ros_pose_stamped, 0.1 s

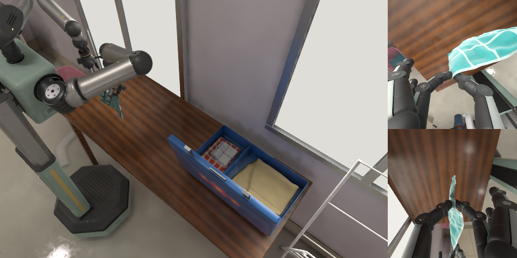R 393 -104 276, 0 13 -99, -100 0 0, 0, tips 0 -8 146, 23 78 145, 0 8 148, -23 77 145. L 397 101 279, 1 -4 -100, -57 -82 3, 0, tips 0 10 144, 23 -80 144, 0 -7 145, -23 -80 144. Base. Camera -194 -1165 1452, 46 39 -80, 64 -76 0
right_pose: {position: {x: 0.3930, y: -0.1038, z: 0.2755}, orientation: {x: -0.706, y: 0.705, z: 0.047, w: 0.045}}
right_gripper: {position: 0.0000}
right_thumb: {thumb_x: 0.0000, thumb_y: -0.0083, thumb_z: 0.1460}
right_index: {index_x: 0.0230, index_y: 0.0781, index_z: 0.1451}
right_middle: {middle_x: 0.0000, middle_y: 0.0078, middle_z: 0.1480}
right_ring: {ring_x: -0.0230, ring_y: 0.0775, ring_z: 0.1450}
left_pose: {position: {x: 0.3975, y: 0.1015, z: 0.2792}, orientation: {x: 0.953, y: -0.301, z: 0.010, w: 0.019}}
left_gripper: {position: 0.0000}
left_thumb: {thumb_x: 0.0000, thumb_y: 0.0101, thumb_z: 0.1441}
left_index: {index_x: 0.0230, index_y: -0.0800, index_z: 0.1439}
left_middle: {middle_x: 0.0000, middle_y: -0.0068, middle_z: 0.1449}
left_ring: {ring_x: -0.0230, ring_y: -0.0798, ring_z: 0.1439}
base: {forward: 0.0000, left: 0.0000, turn_left: 0.000}

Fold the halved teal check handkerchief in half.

right_pose: {position: {x: 0.3929, y: -0.1037, z: 0.2756}, orientation: {x: -0.706, y: 0.706, z: 0.047, w: 0.045}}
right_thumb: {thumb_x: 0.0000, thumb_y: 0.0082, thumb_z: 0.1383}
right_index: {index_x: 0.0230, index_y: 0.0784, index_z: 0.1451}
right_middle: {middle_x: 0.0000, middle_y: -0.0170, middle_z: 0.1352}
right_ring: {ring_x: -0.0230, ring_y: 0.0776, ring_z: 0.1450}
left_gripper: {position: 0.0006}
left_thumb: {thumb_x: 0.0000, thumb_y: 0.0059, thumb_z: 0.1421}
left_index: {index_x: 0.0230, index_y: -0.0801, index_z: 0.1438}
left_middle: {middle_x: 0.0000, middle_y: -0.0017, middle_z: 0.1428}
left_ring: {ring_x: -0.0230, ring_y: -0.0794, ring_z: 0.1441}
base: {forward: 0.0000, left: -0.0002, turn_left: 0.000}
